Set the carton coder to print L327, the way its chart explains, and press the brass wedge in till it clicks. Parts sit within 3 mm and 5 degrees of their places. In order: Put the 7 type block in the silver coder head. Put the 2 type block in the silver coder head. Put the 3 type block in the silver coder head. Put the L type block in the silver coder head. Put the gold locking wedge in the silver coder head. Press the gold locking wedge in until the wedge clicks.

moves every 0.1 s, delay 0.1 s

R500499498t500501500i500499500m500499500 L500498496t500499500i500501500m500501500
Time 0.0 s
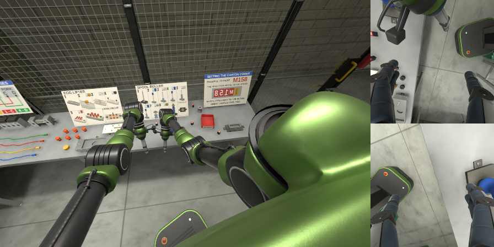C552 R466716379498600503510498600126t500425646i512574647m488574647e510637321 L438686362503600504523503403126t500575645i512426647m488426647e439603294 E466552

R502498499501501500500t500509500i500491500m500491500 L501502496501500500500t500491500i500509500m500509500
R506497501503501500500t500512500i500488500m500488500 L503509497503500500500t500488500i500512500m500512500
R520493506509504501500t500511500i500489500m500489500 L507522497507499499500t500489500i500511500m500511500
R537487512516508501500t500510499i500490499m500490499 L511535496511498498500t500489500i500511500m500511500
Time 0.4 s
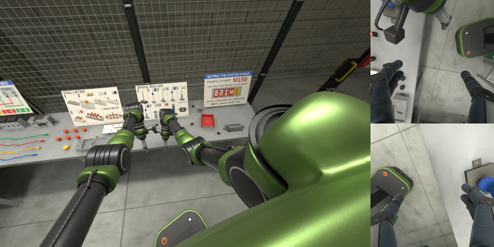C552 R467716379498600504510496599111t500435646i512563647m488563647e511638320 L438688362503600505523505403112t500565646i512436647m488436647e439603294 E466552

R555482515523512501500t500511500i500489500m500489500 L515547493515497497500t500489500i500511500m500511500
R567478516527514501500t500511500i500489500m500489500 L519555489518497497500t500489500i500511500m500511500
R574476515528515501500t500512500i500488500m500488500 L522556483520497496500t500489500i500511500m500511500
R578475513528516502500t500511500i500489500m500489500 L523553477522497496500t500489500i500511500m500511500
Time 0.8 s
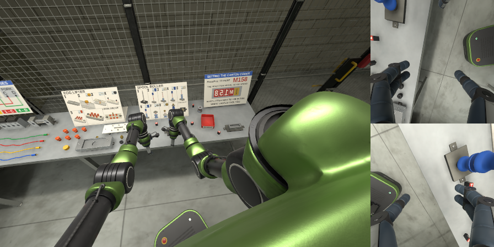C552 R486710385498595530524471593082t500450646i512549647m488549647e524649304 L444704361505597522526520406083t500551646i512451647m488451647e441624281 E466552

R579475510527516502500t500511500i500489500m500489500 L523546471522496496500t500489500i500511500m500511500
R580475506527516502500t500511500i500488500m500488500 L522537465522496495500t500489500i500511500m500511500
R580476502526515503500t500512500i500488500m500488500 L521527458522495495500t500489500i500512500m500512500
R581476498527515504500t500512500i500488500m500488500 L520517452522496494500t500488500i500512500m500512500
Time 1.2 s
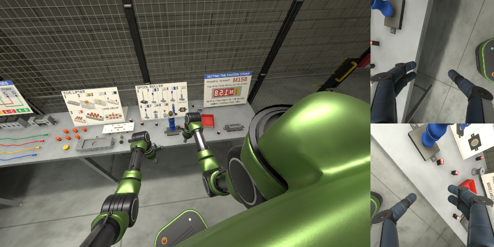C552 R510703389502583555539449576055t500463646i512535647m488535647e534655288 L450717353508589544531539414056t500537646i512464647m488464647e444643258 E466552

R581476494526514505500t500502500i500499500m500499500 L520506447522495494500t500495500i500504500m500504500
R581477491525514505500t500510497i500492498m500492498 L519495443522496494500t500491498i500507499m500507499
R576478488522512505500t500505500i500495500m500495500 L518484439522495494500t500495500i500505500m500505500
R570480487519511505500t500510498i500492499m500492499 L516473436521495493500t500491498i500507499m500507499
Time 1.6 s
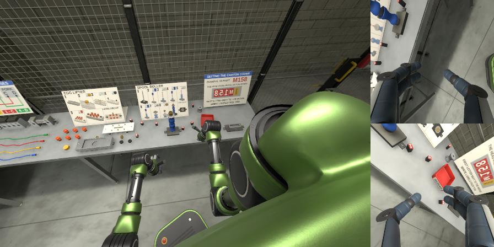C552 R532696389506569572551436557040t500472645i512528646m488528646e537657275 L456718340510578561537554424040t500528645i512471647m488471647e445653237 E466552

R557484488514508505500t500518494i500485496m500485496 L514466437520495493500t500482494i500515496m500515496
R542488490509506504500t500503499i500497499m500497499 L512462442518496493500t500495499i500504499m500504499
R527492493t500494502i500504501m500504501 L509465453515497495500t500506502i500497501m500497501
Rt500489504 L506471466511498496500
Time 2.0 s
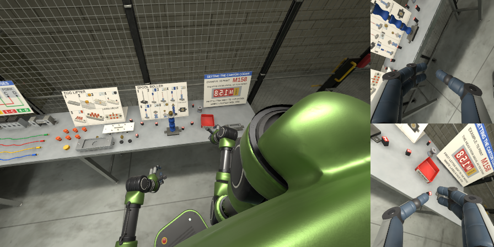C552 R549691387509558581559431543019t500483642i512519644m488519644e536657266 L460708322512564576545565439019t500517643i512481645m488481645e446657207 E466552

L503480479
L502489489
L501495495
hold
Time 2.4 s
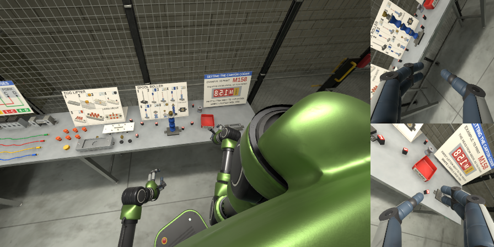C552 R551691386510557581559431541034t500474645i512525646m488525646e536656265 L461702315512558581548568444034t500526645i512475646m488475646e446655194 E466552

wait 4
R501499498 L500500498
hold
hold
R500499498 L500499498
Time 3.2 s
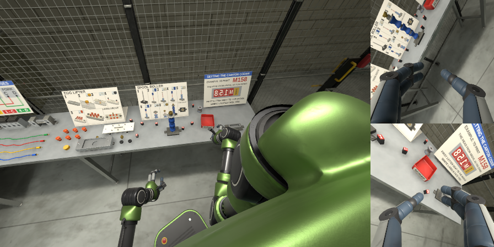C552 R552691386510558581559431541034t500474645i512525646m488525646e535656265 L461702315512558581548568444034t500526645i512475646m488475646e446655193 E466552

hold
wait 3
B505502498
B513506495
L499500500 B522510491
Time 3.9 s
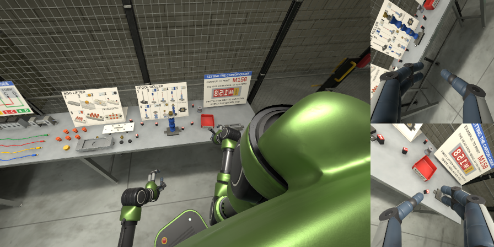C552 R551691386510557581560431541034t500474645i512525646m488525646e535656265 L461702315512557581547568444034t500526645i512475646m488475646e445655193 E466552

B530514487
B539517484
B546521481
B552523478
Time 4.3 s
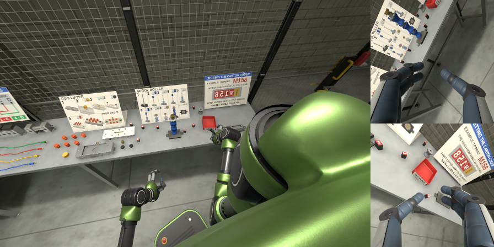C552 R551691386510557581560431541034t500474645i512525646m488525646e536656264 L461702315512557581547568444034t500526645i512475646m488475646e447655192 E466552

B557525476
B562526474
B564528473
B566529472
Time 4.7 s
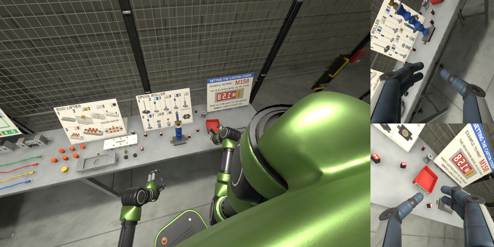C552 R551691386510557581560431541034t500474645i512525646m488525646e538656263 L461702315512557581547568444034t500526645i512475646m488475646e449655191 E466552

B566529473
B566528473
B563527474
B560526475
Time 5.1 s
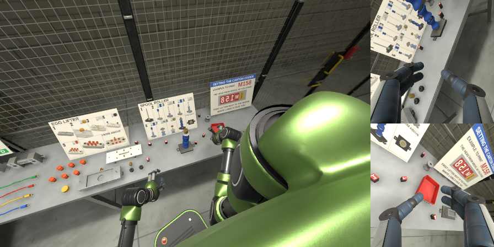C552 R552691386510558581559431541034t500474645i512525646m488525646e539656263 L462702315512558581548568444034t500526645i512475646m488475646e450655191 E466552

B555524477
B549522479
B542519482
B535516485
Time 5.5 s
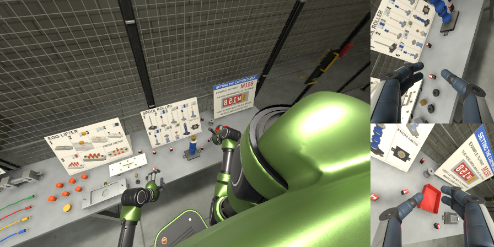C552 R552691385510558581559431541034t500474645i512525646m488525646e538656262 L462702314513558581548568444034t500526645i512475646m488475646e449655190 E466552

B527512489
B518508492
B509504496
hold
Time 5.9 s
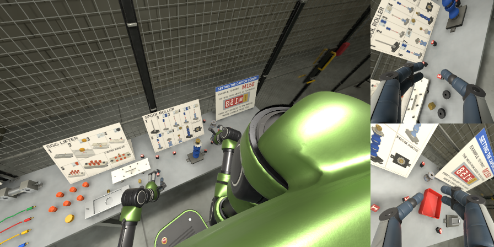C552 R552691385510558581559431541034t500474645i512525646m488525646e537656263 L462702314513558581548568444034t500526645i512475646m488475646e448655191 E466552

hold
hold
hold
hold
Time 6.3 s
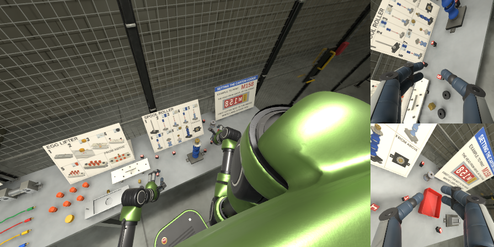C552 R551691386510557581560431541034t500474645i512525646m488525646e535656265 L461702315512558581547568444034t500526645i512475646m488475646e445655193 E466552

hold
hold
hold
hold
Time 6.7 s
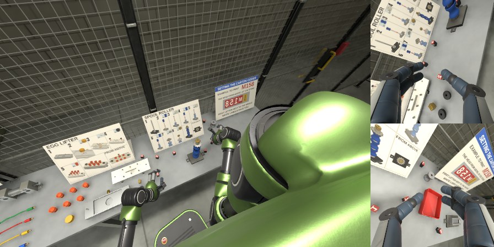C552 R552691385510558581559431541034t500474645i512525646m488525646e536656264 L461702314512558581548568444034t500526645i512475646m488475646e446655193 E466552

R500502501499497501500
R499507505498493503500
R499520508495485508500
R499534510493476513500
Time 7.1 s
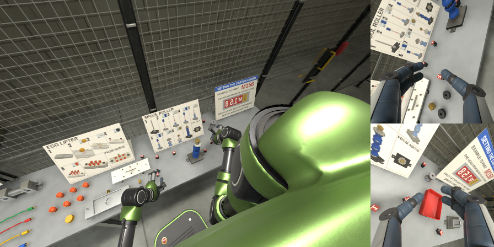C552 R551693387504559580559433546034t500474645i512525646m488525646e536657268 L461702315512558581548568444034t500526645i512475646m488475646e446655193 E466552

R501547509490468517500
R502552508488464518500
R503551505487464517500
R503546503487467515500
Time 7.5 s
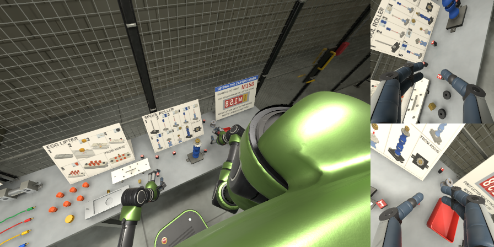C552 R551706389472565571550447568034t500474645i512525646m488525646e541656280 L461702315512558581548568444034t500526645i512475646m488475646e446655193 E466552

R502536501489474512500
R501528500491481509500
R500525498494488505500
R500524498
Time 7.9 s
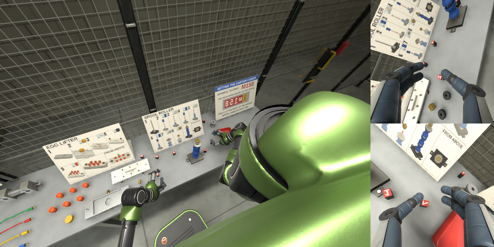C552 R550718390446566552535461585034t500474645i512525646m488525646e550652299 L461702314512558581548568444034t500526645i512475646m488475646e445655192 E466552

R500519497
R500512498
hold
hold
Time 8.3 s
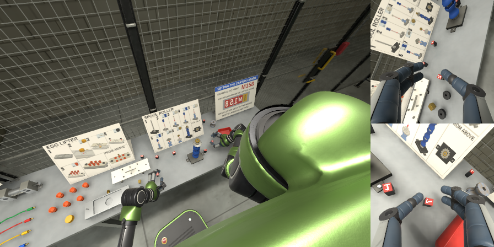C552 R550724389443566548532464587034t500474645i512525646m488525646e553649305 L461702314512558581548568444034t500526645i512475646m488475646e445655193 E466552

hold
hold
R500501499
R500505498
R500511498
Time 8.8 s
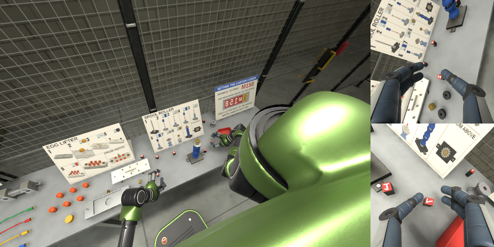C552 R550725389443567548532464587034t500474645i512525646m488525646e553649305 L461702314512558581548568444034t500526645i512475646m488475646e445655193 E466552

R500516497t500503500i500497500m500497500
R500518498t500503499i500499500m500499500
R500516498t500505498i500497499m500497499
R500511499t500501500i500500501m500500501
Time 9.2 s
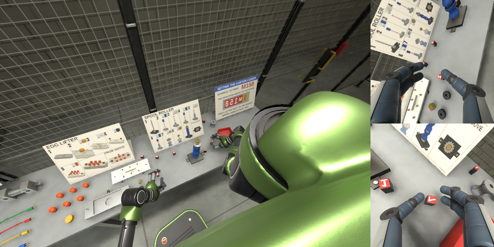C552 R550730389443567548532464587030t500476645i512524646m488524646e554648307 L461702314512558581548568444034t500526645i512475646m488475646e445655193 E466552

Rt500503500i500498500m500498500
Rt500503500i500497500m500497500
Rt500500501i500499500m500499500
Rt500502499i500497499m500497499
Rt500505501i500494501m500494501
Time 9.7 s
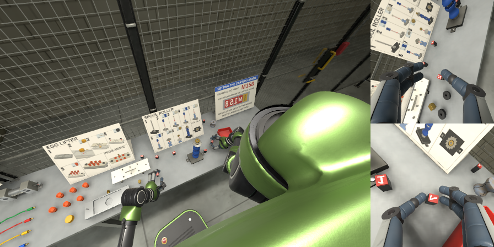C552 R551732389443567548532464587025t500479645i512521646m488521646e555647309 L461702314512558581548568444034t500526645i512475646m488475646e445655193 E466552

Rt500500501i500500501m500500501
Rt500503500i500498500m500498500
Rt500505500i500494500m500494500
Rt500505500i500494500m500494500
Rt500504500i500495500m500498500
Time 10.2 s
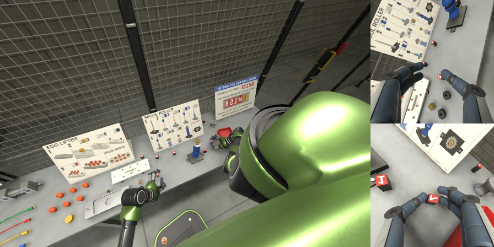C552 R551732389443567548532464587017t500483645i512518647m488518647e555647309 L461702314512558581548568444034t500526645i512475646m488475646e445655193 E466552

Rt500501499i500499499m500497499
Rt500505498i500498499m500495498
Ri500498499m500493498
Rt500505498i500497499
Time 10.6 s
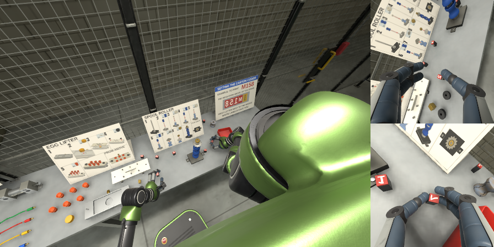C552 R551732389443567548532464587013t500485645i512513646m488517647e555647309 L461702314512558581548568444034t500526645i512475646m488475646e445655193 E466552

hold
hold
R500493499
R500487499m500492497
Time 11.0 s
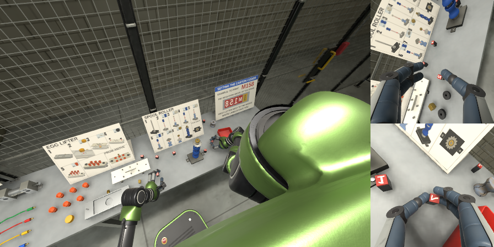C552 R551732389443567548532464587011t500486645i512511645m488517647e555647309 L461702314512558581548568444034t500526645i512475646m488475646e445655193 E466552

R499481498
R500477498500501500500
R502471499500508500500
R508466500500516500500
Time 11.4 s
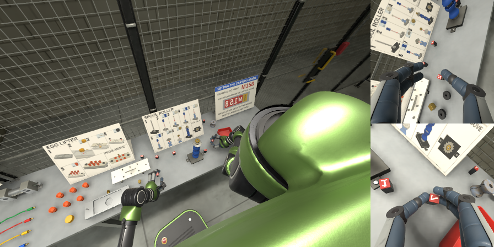C552 R551728389444567548532464587011t500486645i512510645m488517647e554649306 L461702314512558581548568444034t500526645i512475646m488475646e445655192 E466552

R522466502501528500500
R536469504501536500500
R550477506501542500500
R557485508501545500500
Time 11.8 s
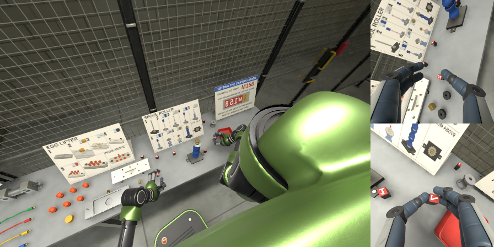C552 R556718390457567560551463578011t500486645i512510645m488517647e550653296 L461702314512558581548568444034t500526645i512475646m488475646e446655193 E466552

R561492509501546500500
R561496510501547500500
R562498510501547500500
R561499510501547499500
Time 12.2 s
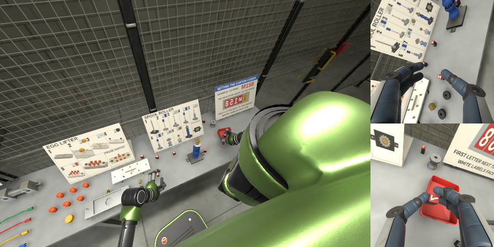C552 R574715394489567573581463546011t500486645i512510645m488517647e549654290 L461702314512558581548568444034t500526645i512475646m488475646e445655193 E466552

R562499510501547499500
R562498511501547499500
R562498512501546499500
R562498513501546499500
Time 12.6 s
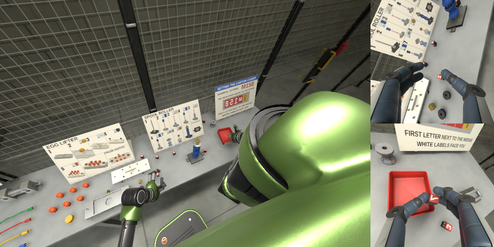C552 R594715397525567570593463502011t500486645i512510645m488517647e549655289 L461702314512558581548568444034t500526645i512475646m488475646e445655193 E466552

R562499513501546499500
R562499514501546499500
R559500513501544499500
R553500512500540499500
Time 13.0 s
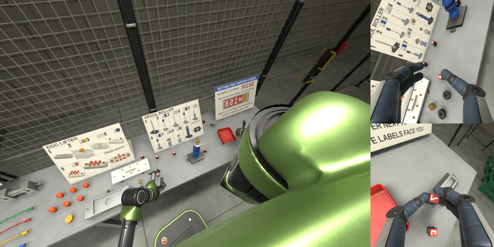C552 R614715401555567550583462458011t500486645i512510645m488517647e552653295 L461702314512558581548568444034t500526645i512475646m488475646e445655193 E466552

R543501510500533499500
R532503508500525499500
R521508505500516499500
R513511503500509499500
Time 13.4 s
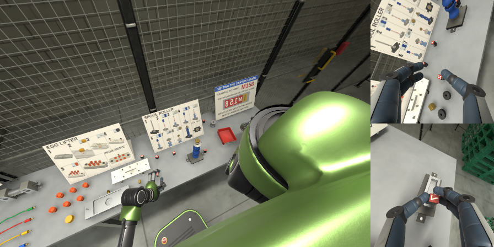C552 R629716404570566525561462430011t500486645i512510645m488517647e558648306 L461702314512558581548568444034t500526645i512475646m488475646e445655192 E466552

R506510501
hold
R501502499
hold
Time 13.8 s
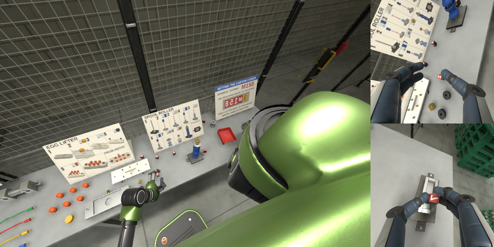C552 R633719405573566520555462426011t500486645i512510645m488517647e561645311 L461702314512558581548568444034t500526645i512475646m488475646e445655192 E466552

hold
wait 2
R499501498
R498503498
R497505498499499499500
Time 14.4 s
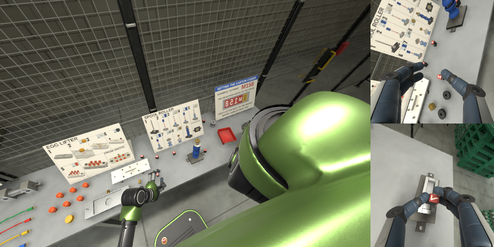C552 R633720405573566520555462426011t500486645i512510645m488517647e561645311 L461702314512558581548568444034t500526645i512475646m488475646e445655192 E466552

R497506498
R498506498
R498506497
R498506497
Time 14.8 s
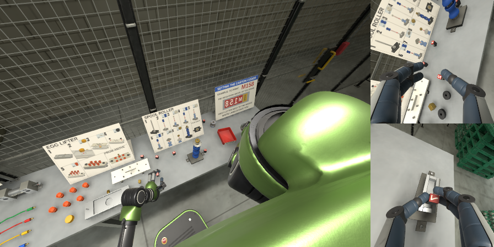C552 R632722404573565520555460427011t500486645i512510645m488517647e561644312 L461702314512558581548568444034t500526645i512475646m488475646e445655193 E466552

R498506498
R498506498
R498506498
R498506498
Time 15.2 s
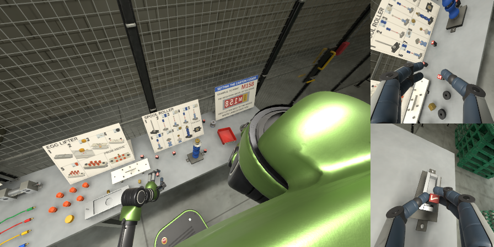C552 R632724404573566520555460427011t500486645i512510645m488517647e561644312 L461702314512558581548568444034t500526645i512475646m488475646e445655193 E466552

R498506498
R498504498
hold
hold
